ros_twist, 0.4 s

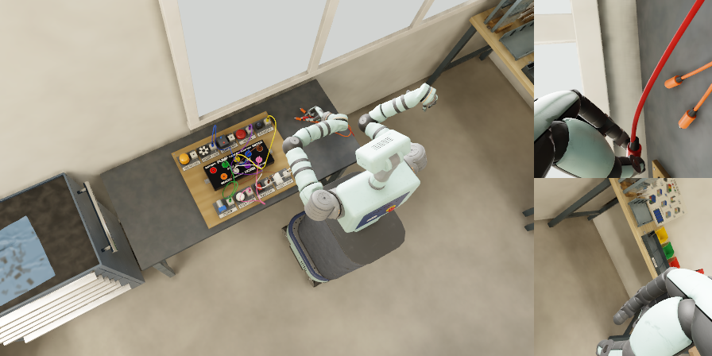R 270 -521 1058, -25 -4 -97, 17 -99 0, 11, tips 13 23 104, 13 55 105, 5 37 62. L 535 -25 922, 30 65 -70, -93 35 -8, 2, tips 12 -29 104, 13 -49 106, 5 -38 53. Base. Camera -154 722 2694, 26 -22 -94, -47 -88 7

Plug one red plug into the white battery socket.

right_twist: {linear: {x: 0.000, y: 0.000, z: 0.000}, angular: {x: 0.00, y: 0.00, z: 0.00}}
right_gripper: {position: 0.011}
right_thumb: {thumb_x: 0.000, thumb_y: 0.000, thumb_z: 0.000}
right_index: {index_x: 0.000, index_y: 0.000, index_z: 0.000}
right_middle: {middle_x: 0.000, middle_y: 0.000, middle_z: 0.000}
left_twist: {linear: {x: -0.016, y: -0.010, z: 0.258}, angular: {x: -0.54, y: -0.66, z: -0.08}}
left_gripper: {position: 0.000}
left_thumb: {thumb_x: 0.000, thumb_y: -0.022, thumb_z: -0.010}
left_index: {index_x: 0.005, index_y: 0.020, index_z: -0.013}
left_middle: {middle_x: 0.000, middle_y: -0.001, middle_z: -0.003}
cmd_vel: {linear: {x: 0.000, y: 0.000}, angular: {z: 0.000}}
